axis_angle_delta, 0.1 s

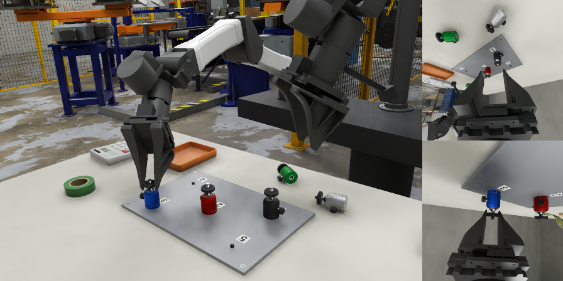R 698 -80 54, 57 57 -59, -70 72 2, 24. L 484 108 133, 45 -21 -87, 41 91 -1, 44. Camera 973 472 354, -57 -75 -34, -78 62 -5

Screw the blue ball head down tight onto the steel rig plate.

right position: 0.0 0.0 0.0; rotation: -0.04 0.04 -1.00 18.2; gripper: 1.4
left position: 0.0 0.0 0.0; rotation: 0.56 0.77 0.31 0.1
